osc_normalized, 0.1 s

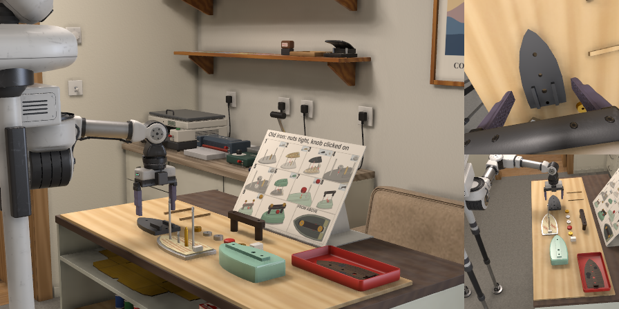R 676 272 69, -1 -1 -100, 100 0 -1, 100. Base. Camera -355 -1483 580, 59 79 -17, 80 -60 0

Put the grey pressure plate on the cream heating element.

[0.005, -0.003, -0.014, 0.000, 0.000, 0.000, -0.81, 0.000, 0.000, 0.000]
